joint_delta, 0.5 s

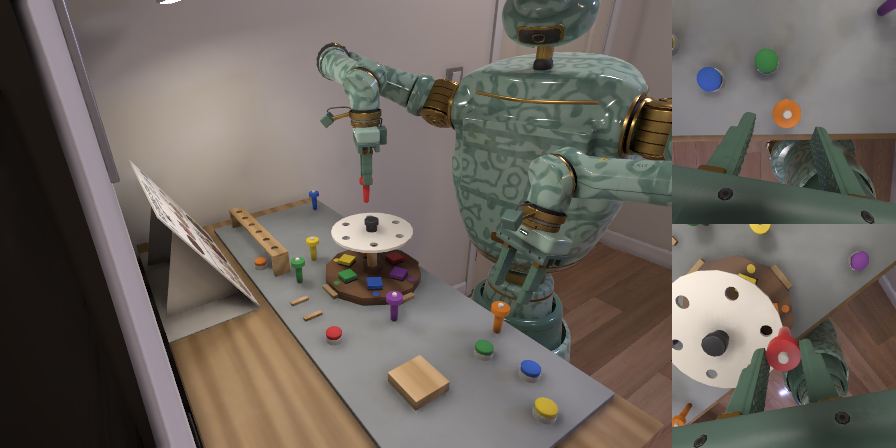R joints 139 57 -116 129 142 -101 137, 378 -239 226, 0 0 -100, -64 -77 0, 30. L joints 104 46 -101 135 97 -90 -85, 405 137 113, 26 -11 -96, -40 -91 0, 54. Torso joints 285. Base. Camera 1019 376 550, -59 -67 -45, -73 68 -5

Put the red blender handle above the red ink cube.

R462343535486475601579490 L500499500500500500500500 B500500500
